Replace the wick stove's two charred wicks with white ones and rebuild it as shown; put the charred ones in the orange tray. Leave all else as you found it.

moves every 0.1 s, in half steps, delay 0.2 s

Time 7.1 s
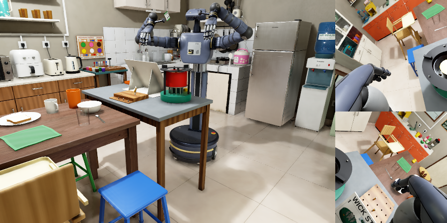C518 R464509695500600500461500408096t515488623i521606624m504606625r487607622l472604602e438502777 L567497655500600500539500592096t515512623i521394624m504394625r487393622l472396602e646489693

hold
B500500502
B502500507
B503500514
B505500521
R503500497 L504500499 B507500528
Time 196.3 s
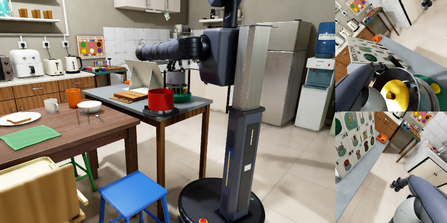C518 R552548714500600499434500575094t515492624i524601625m507601625r490540566l479539560e642504665 L516555658502600502551500414096t516524617i522381617m505380618r488385617l472391599e464519586

Rt500504500i500495500m500495500 L498506499e498494499
Rt500511500i500489500m500489500 L498514499
Rt500504501i500497501m500497500l500501499 L499514497
Rt500500499i500498500m500498500l500501500 L499512497
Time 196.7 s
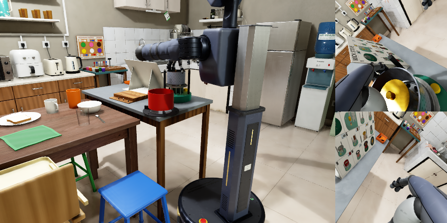C518 R552548714500600500434500575089t515495625i524598625m507598625r490540566l479539560e642504665 L516556658502600502551500414096t516524617i522381617m505380618r488385617l472391599e464518585

Rt500502499i500497500m500497500
Rt500501499i500497499 L500502500
Rt500504500i500497500
Rt500505500i500498500m500497500
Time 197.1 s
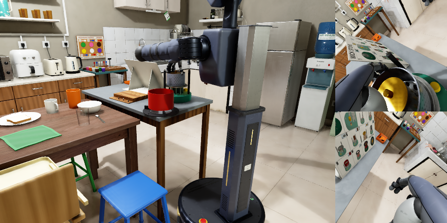C518 R552548714500600500434500575076t515500624i524592625m507591625r490540566l479540560e642504665 L515558657502600502551500414096t516524617i522381617m505380618r488385617l472391599e463519585

Rt500504500i500496500m500497500 Lt498496501i499511504m500508502r500506502
Rt500511500i500488500m500489500 L500500500t499499501i500503502m500503501r500502501
Rt500512500i500488500m500488500 Lt499501499i500499499m500499499r500499500l500499499
Rt500512500i500488500m500488500 L500498500t499502499i500498499m500498499r500498498l500498498
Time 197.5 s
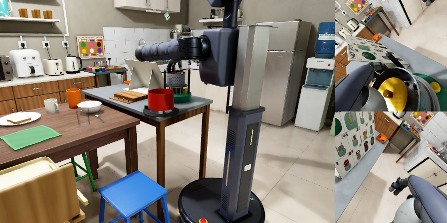C518 R552548714500600500434500575069t515504624i524589625m507588625r490540566l479540560e642504665 L515558657502600502551500414096t516524617i522381617m505380618r488384617l472391599e463519585

Rt500511500i500488500m500489500 Lt499503497i500497497m500497497r500497497l500496497
Rt500510500i500495500m500495500 L500496500t500504497i500496497m500496497r500496497l500496497
Rt500502500i500495500m500495500 L500492500t498510490i500490490m500490490r500490491l497483483
Rt500503500i500498500 L501476498t499508492i499492492m500492492r500491493
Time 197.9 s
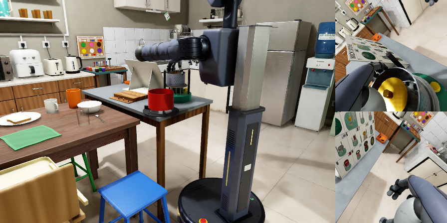C518 R552548714500600500434500575040t515518624i524573625m507573625r490540566l479540560e642504665 L515558658502600501551500414096t516527615i522378615m505377616r488382615l472390599e463519585

L498458495t500505495i499495495r500492493
Rt500509498i500495499m500496499r500500498l500500498 L492446477499500502500t500501498i499499499m500499499r500495496
Rt500502500i500498500m500499500r500500501l500499500 L485446460498500504500r500497497l500499499
Ri500501500r500500501 L485458457498500504500
